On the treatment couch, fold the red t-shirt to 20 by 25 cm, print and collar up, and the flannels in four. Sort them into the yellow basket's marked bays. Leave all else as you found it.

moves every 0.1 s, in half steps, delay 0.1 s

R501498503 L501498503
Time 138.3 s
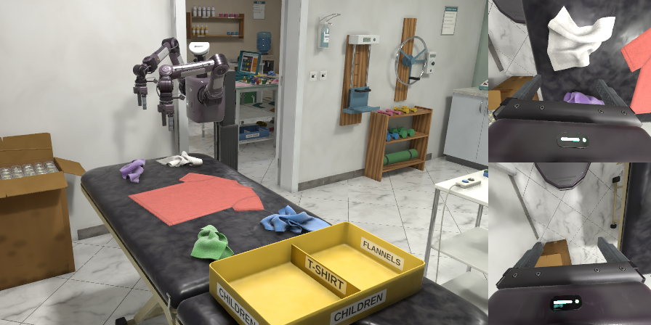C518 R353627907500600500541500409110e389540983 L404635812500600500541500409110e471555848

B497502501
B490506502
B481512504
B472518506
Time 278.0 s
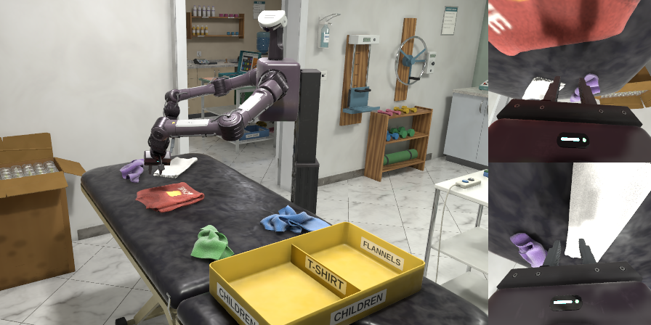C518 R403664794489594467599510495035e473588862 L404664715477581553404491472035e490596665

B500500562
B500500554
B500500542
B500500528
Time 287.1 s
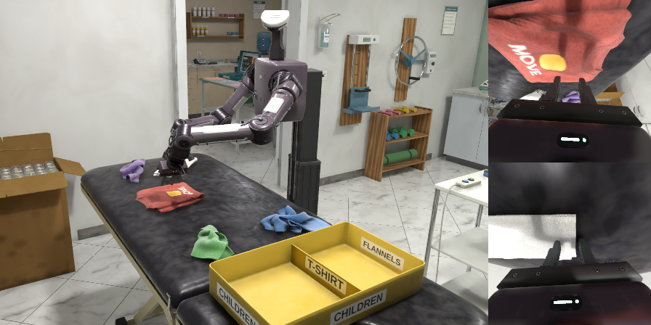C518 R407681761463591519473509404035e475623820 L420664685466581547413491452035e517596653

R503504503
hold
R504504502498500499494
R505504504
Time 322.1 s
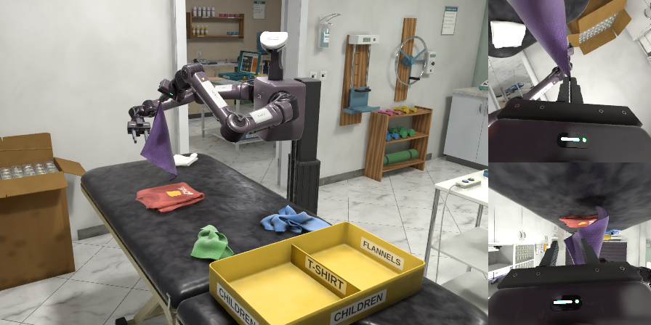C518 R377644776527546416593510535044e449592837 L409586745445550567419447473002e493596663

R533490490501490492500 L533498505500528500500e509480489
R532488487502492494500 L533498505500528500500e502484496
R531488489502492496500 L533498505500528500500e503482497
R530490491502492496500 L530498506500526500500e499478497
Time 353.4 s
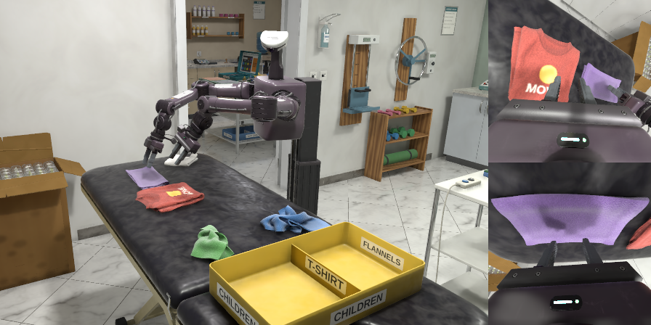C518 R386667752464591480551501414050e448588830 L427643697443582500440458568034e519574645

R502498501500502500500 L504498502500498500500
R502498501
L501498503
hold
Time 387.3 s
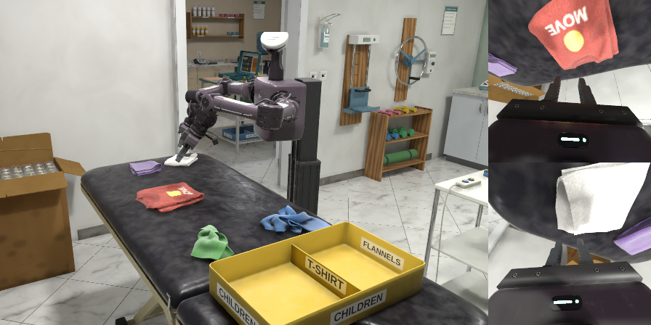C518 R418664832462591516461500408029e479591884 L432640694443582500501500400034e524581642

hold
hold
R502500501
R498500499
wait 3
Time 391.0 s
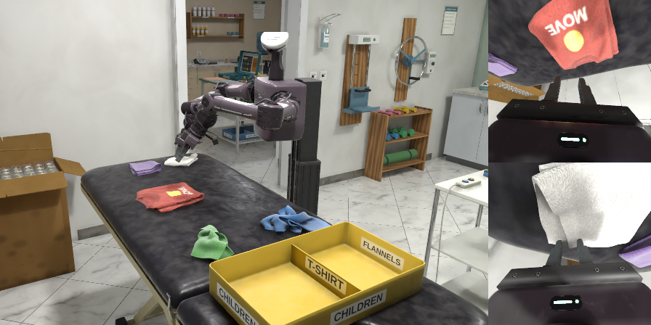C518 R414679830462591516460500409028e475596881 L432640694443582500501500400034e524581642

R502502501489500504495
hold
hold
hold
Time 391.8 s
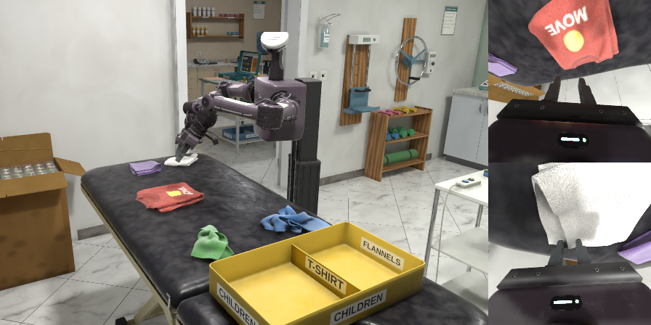C518 R413679830460591512460494409019e479596883 L432640694443582500501500400034e524581642

R500502496500500500494
R501502494
R501502494500500500493
R499502493500500500493
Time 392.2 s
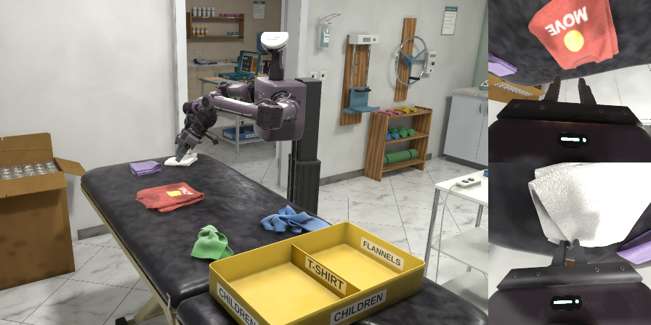C518 R413679829460591512460494409008e478596883 L432640694443582500501500400034e524581642

R498502495
R499502493
R499502493
hold
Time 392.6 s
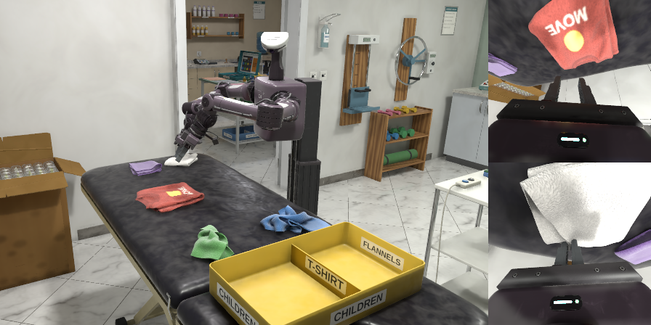C518 R413679828460591512460494409007e477596882 L432640694443582500501500400034e524581642

hold
hold
R503492499
R503484499
R502484501
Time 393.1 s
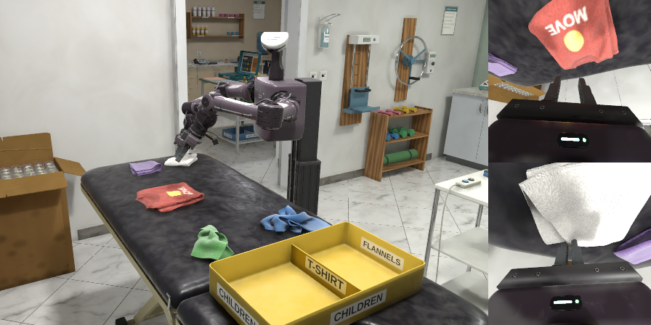C518 R412678827460591512460494409006e476596881 L432640694443582500501500400034e524581642

R505484504500500500495
R509486510
R509490515
R506494511
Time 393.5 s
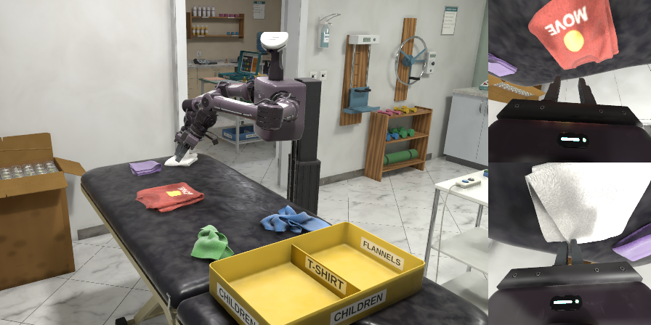C518 R413676828460591512460494409006e478595882 L432640694443582500501500400034e524581642

hold
hold
hold
R502498501
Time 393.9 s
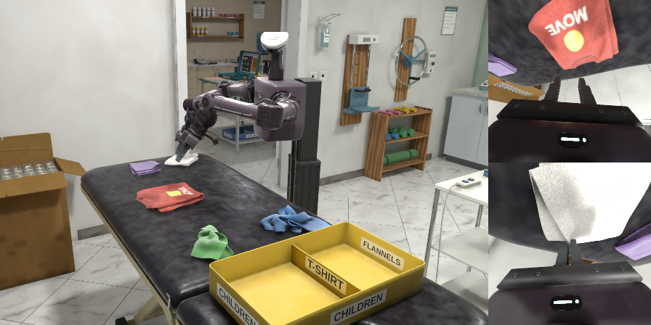C518 R414675830460591512460494409004e479595883 L432640694443582500501500400034e524581642

hold
hold
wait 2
R504502506
R507504514
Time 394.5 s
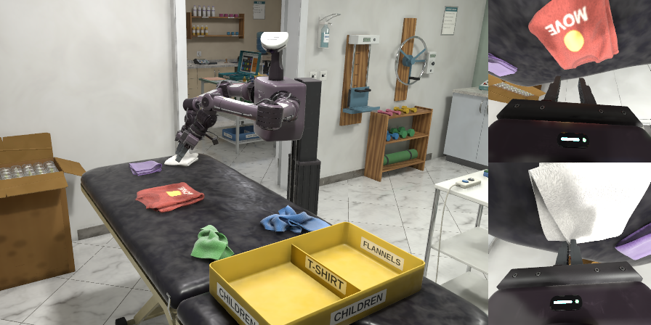C518 R414675830460591512460494409004e479595883 L432640694443582500501500400034e524581642

R508506517
R507506514
R507506514
R507504514
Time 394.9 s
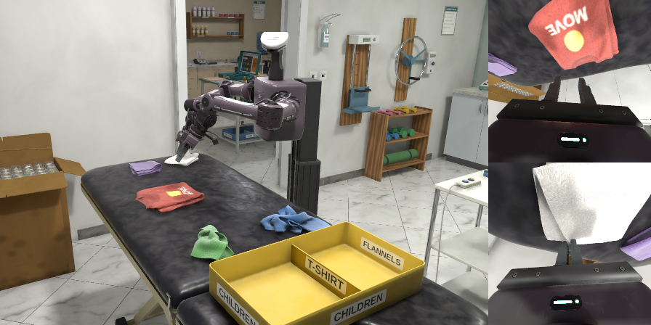C518 R415676833460591512459494409004e482594885 L432640694443582500501500400034e524581642

R505502509
hold
hold
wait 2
R503496499500500500514
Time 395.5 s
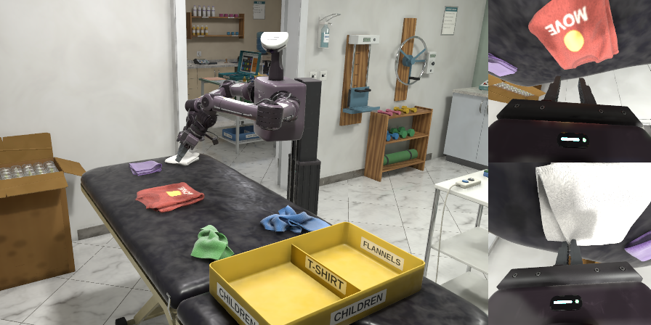C518 R415677835460591512460494409004e483594886 L432640694443582500501500400034e524581642

hold
R502496501
hold
hold
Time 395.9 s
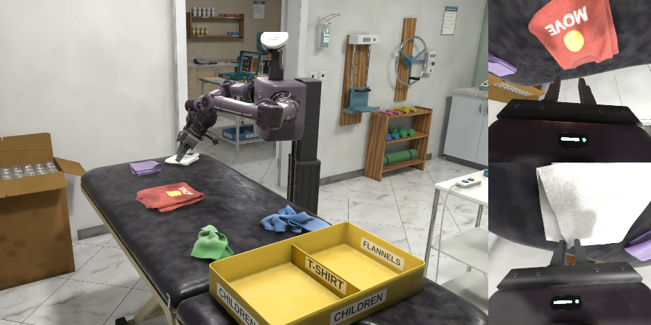C518 R415677835460591512459494409018e483594886 L432640694443582500501500400034e524581642

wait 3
R495472502500500500503
R488446502500500500507
R493436497
R498436490500500500512
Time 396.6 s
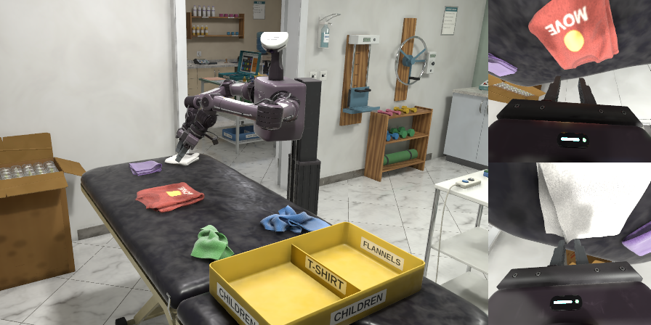C518 R414671836460591512460494409018e483593887 L432640694443582500501500400034e524581642

R506436481
R511440474e480474487 Le499500502
R508462482e482474492
hold
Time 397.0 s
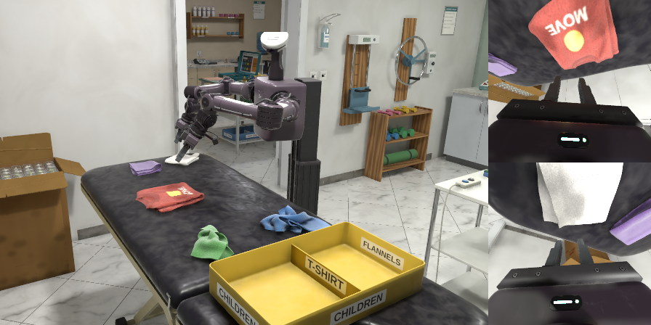C518 R414658832460591511460494409030e481589885 L432640694443582500501500400034e524581642

R504500502
hold
hold
hold
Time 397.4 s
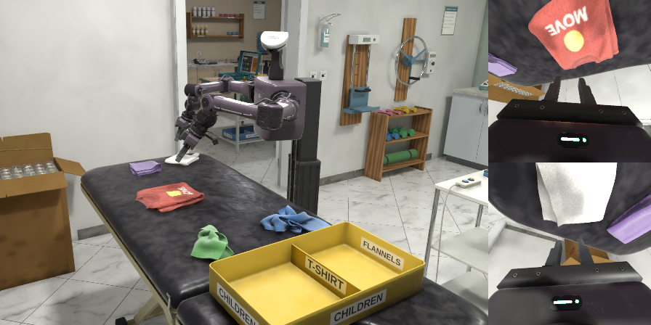C518 R415656831461591512460494409030e480588885 L432640694443582500501500400034e524581642

R501488487501492503500 L503496503
R500478474501484503500 L501492507499502497500
R500468461501476503500 L501490509499504497500
R499464452501468503500e483484488 L500488511499504497500
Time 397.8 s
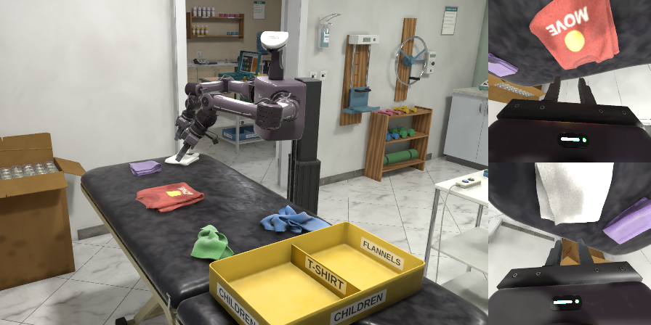C518 R414654828459591510465494406030e480588884 L432639695444583500500500400034e523580643

R500462445501466503500e482476486 L501488513500504496500
R500462444501468503500e479472482 L501486513500504496497
R501464442501468503500e481468483 L501486513501504498500
R499466441501466503500e482464481 L501486513501504498500
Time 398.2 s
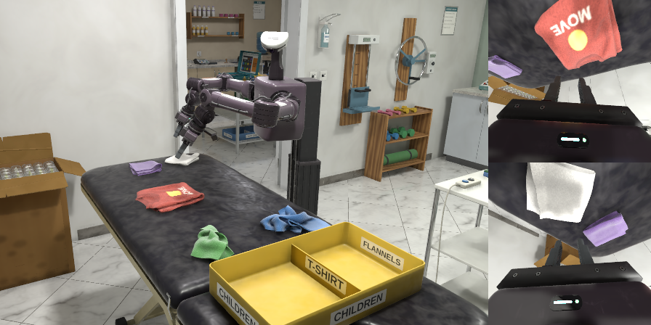C518 R414646817456590500489495401030e477583882 L431637697446584501497500400034e520579644

R499468441503466503500e481464479 L501488513499504497500
R499470441503468503500e478470475 L501486513499506497500
R500470439501468503500e478478475 L501486513500506496500
R502472435501466503500e478482475 L501488513500504496500
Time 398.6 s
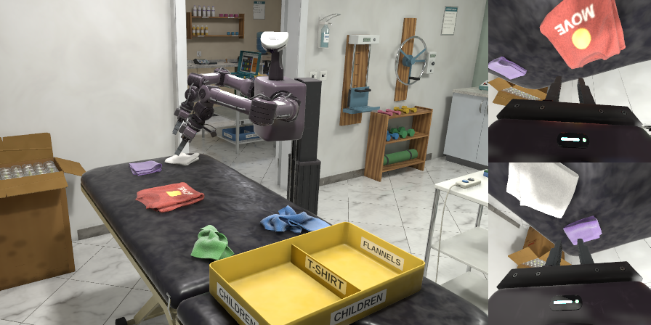C518 R413639804455589491514497401030e473575878 L431634700448585503494500400031e518577645

R502474434501466503500 L501488513499504497500
R500474435501468503500 L501488513499504497500
R501476437501470503500 L502488512501504498500e489482510
R502480444501474503500 L500488511501504498500e492478509
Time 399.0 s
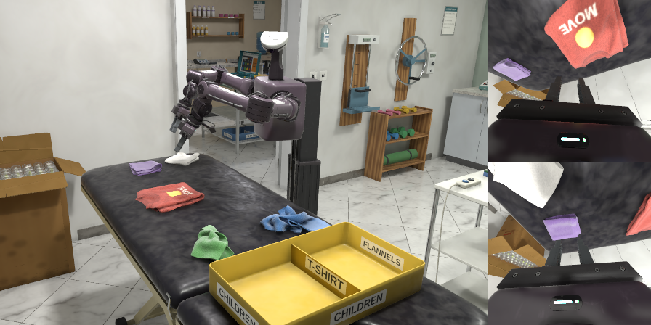C518 R413633789457588480539498408030e468572872 L430632703451587504490499400031e515575647

R502484455501478503500 L501490509499502497500e490482509
R502490466499484502500 L503494508499502497500e490488509
R501494483499492502500 Le496492505
hold
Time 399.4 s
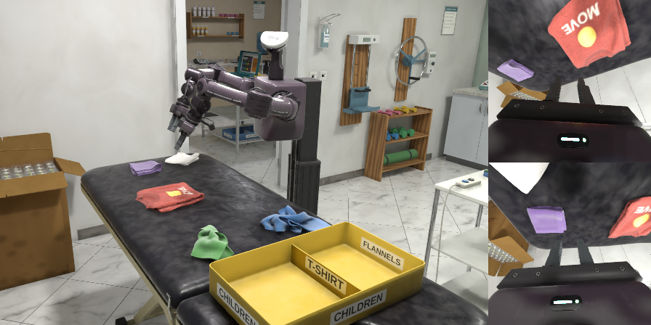C518 R413630779460588474554500416030e464570867 L430630705452588505488499401031e514571649

hold
hold
L502498501
hold
hold
L503498499
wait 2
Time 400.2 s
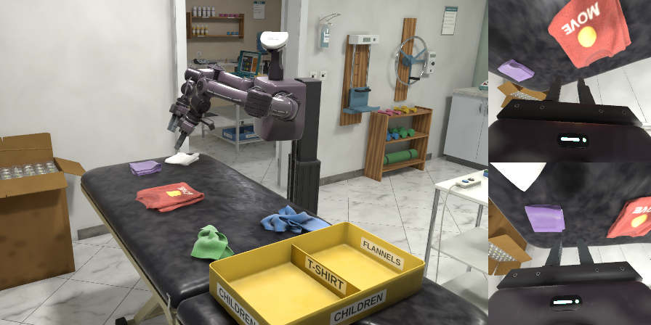C518 R413630778460588474555500416030e464570866 L430630705453588505488499401031e514571649

hold
B500502500
B499507502
B498514505
B497522507
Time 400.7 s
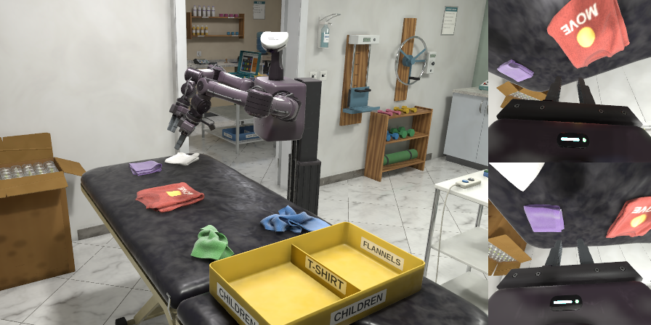C518 R413630777460588473555500417030e464570865 L431630704453588505488499401031e515571647

L505500493502500501500 B495530509
B494537512
B493542514
B493547516
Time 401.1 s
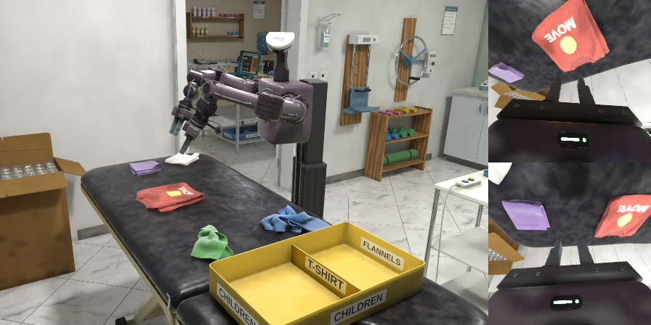C518 R419630759461588472558500418030e466570851 L439630686452588504492500400031e523571635

B492552517
L503498499 B491557518
B490560519
B490562521
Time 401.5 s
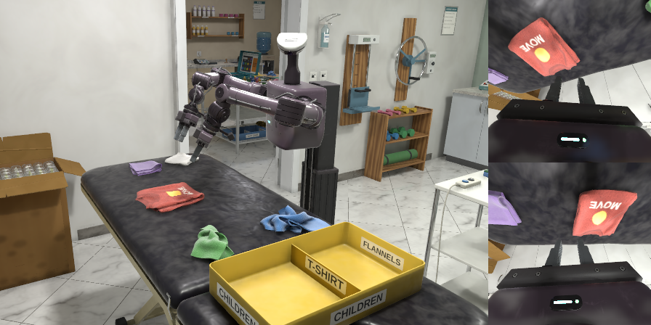C518 R429630730462588470562500422030e471570825 L453630658452588501497500400031e539571612

B490564521
B489566521
B489565521
R504498500 B490564521
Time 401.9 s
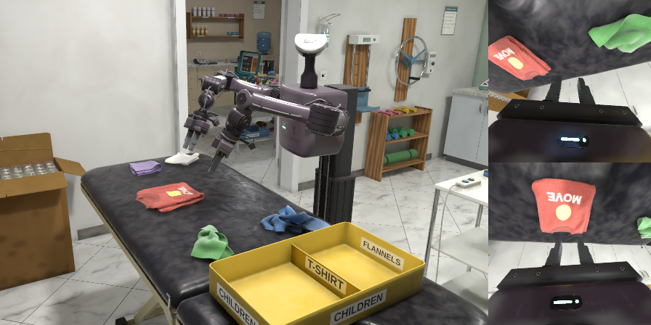C518 R444630694464588468567500426030e480570793 L472630625452588498503500400031e561571585

B490562521
B490560519
B491556518
B492552517
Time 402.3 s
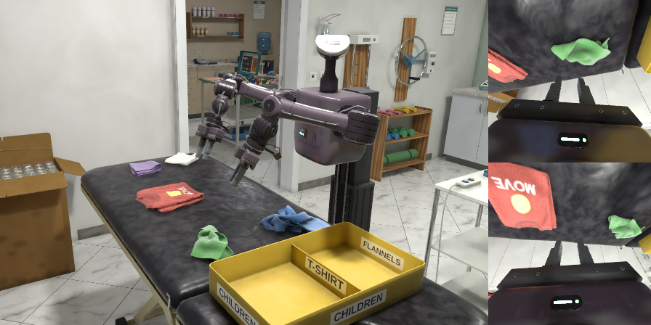C518 R460630662466588466572500430030e489570763 L492630594452588495510500400031e584571560

B493547516
B494542514
B495535511
B495528509
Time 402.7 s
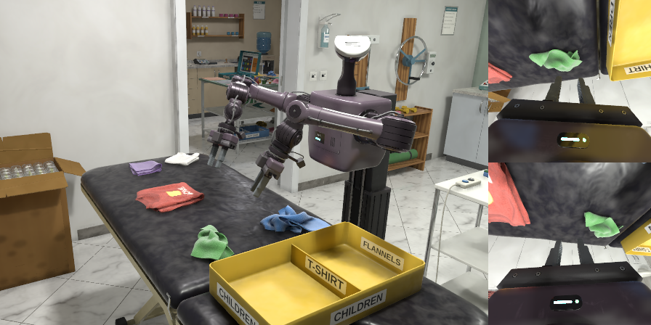C518 R473630639468588464575500434030e498570740 L509630573453588493514500401031e602571542

B496521507
B498514505
B499507502
hold
